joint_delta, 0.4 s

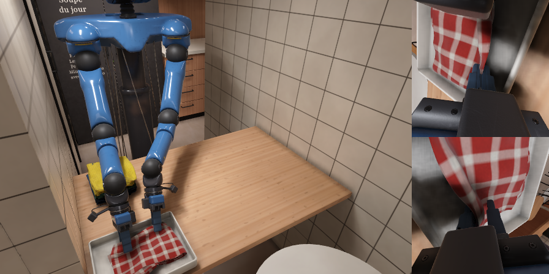R joints -2 40 52 -2 -60 -98, 780 -198 36, 53 -1 -85, 83 18 52, 24. L joints -27 43 45 -12 -52 -51, 735 -81 31, 59 -12 -80, -80 -15 -58, 4. Torso joints 637. Base. Camera 1406 -163 829, -79 33 -52, 38 93 1

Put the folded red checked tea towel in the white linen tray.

R503536435506521497500 L500501499501500499496 B500500500
